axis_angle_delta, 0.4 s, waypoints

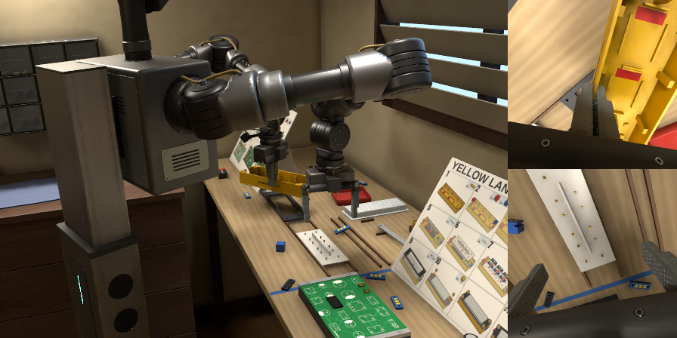R 369 -301 881, 0 0 -100, 84 -55 0, 110. L 437 -1 876, 0 0 -100, 98 19 0, 2. Base. Camera -503 -1122 1415, 58 75 -32, 78 -63 -6

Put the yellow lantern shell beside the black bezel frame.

right position: 0.0 0.0 0.0
left position: -7.4 1.7 -0.5; rotation: 0.00 0.00 -1.00 25.0; gripper: 0.0
base: 0.0 0.0 0.0
